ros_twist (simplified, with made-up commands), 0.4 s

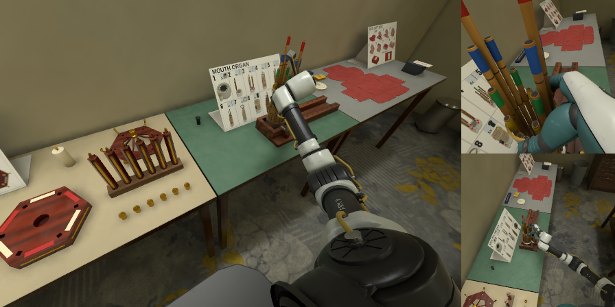R 591 -645 243, 76 -5 -64, -1 -100 7, 81, tips 15 -1 125, 23 93 127, 6 98 125, -10 43 56, -22 42 51. Base. Head -32 44. Camera 86 -49 624, 57 -38 -73, -53 -85 2

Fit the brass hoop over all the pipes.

twist: {linear: {x: 0.001, y: 0.000, z: -0.074}, angular: {x: 0.00, y: 0.00, z: 0.00}}
gripper: {position: 0.067}
thumb: {thumb_x: 0.000, thumb_y: 0.000, thumb_z: 0.000}
index: {index_x: 0.000, index_y: 0.000, index_z: 0.000}
middle: {middle_x: 0.000, middle_y: 0.000, middle_z: 0.000}
ring: {ring_x: 0.000, ring_y: 0.000, ring_z: 0.000}
little: {little_x: 0.000, little_y: 0.000, little_z: 0.000}
cmd_vel: {linear: {x: 0.000, y: 0.000}, angular: {z: 0.000}}
head: {pan: 0.00, tilt: 0.00}
